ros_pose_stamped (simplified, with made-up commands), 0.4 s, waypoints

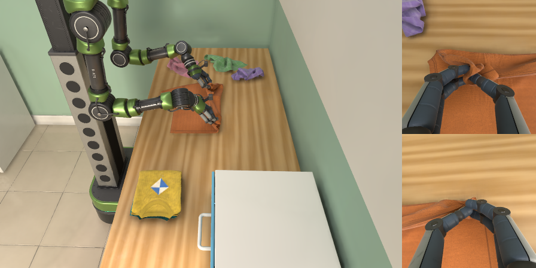R 521 -143 831, 65 1 -76, 1 -100 0, 0, tips 0 -2 140, 12 3 143, -12 7 144. L 490 130 837, 63 0 -78, -8 -99 -7, 0, tips 0 7 142, 12 -8 144, -12 -7 144. Base. Camera 512 -1270 1765, -4 74 -67, 100 4 -1
right_pose: {position: {x: 0.5213, y: -0.1427, z: 0.8314}, orientation: {x: -0.939, y: -0.003, z: -0.344, w: 0.002}}
right_gripper: {position: 0.0000}
right_thumb: {thumb_x: 0.0000, thumb_y: -0.0025, thumb_z: 0.1403}
right_index: {index_x: 0.0115, index_y: 0.0027, index_z: 0.1433}
right_middle: {middle_x: -0.0115, middle_y: 0.0073, middle_z: 0.1444}
left_pose: {position: {x: 0.4898, y: 0.1301, z: 0.8373}, orientation: {x: -0.942, y: 0.051, z: -0.331, w: 0.019}}
left_gripper: {position: 0.0000}
left_thumb: {thumb_x: 0.0000, thumb_y: 0.0065, thumb_z: 0.1421}
left_index: {index_x: 0.0115, index_y: -0.0077, index_z: 0.1443}
left_middle: {middle_x: -0.0115, middle_y: -0.0068, middle_z: 0.1443}
base: {forward: 0.0000, left: 0.0000, turn_left: 0.000}

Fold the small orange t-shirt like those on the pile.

right_pose: {position: {x: 0.5182, y: -0.1423, z: 0.8234}, orientation: {x: -0.919, y: -0.005, z: -0.395, w: 0.000}}
right_thumb: {thumb_x: 0.0000, thumb_y: 0.0084, thumb_z: 0.1345}
right_index: {index_x: 0.0115, index_y: -0.0062, index_z: 0.1384}
right_middle: {middle_x: -0.0115, middle_y: -0.0057, middle_z: 0.1382}
left_pose: {position: {x: 0.4875, y: 0.1306, z: 0.8280}, orientation: {x: -0.924, y: 0.071, z: -0.375, w: 0.032}}
left_thumb: {thumb_x: 0.0000, thumb_y: -0.0076, thumb_z: 0.1347}
left_index: {index_x: 0.0115, index_y: 0.0052, index_z: 0.1383}
left_middle: {middle_x: -0.0115, middle_y: 0.0043, middle_z: 0.1392}
base: {forward: 0.0001, left: -0.0001, turn_left: 0.000}
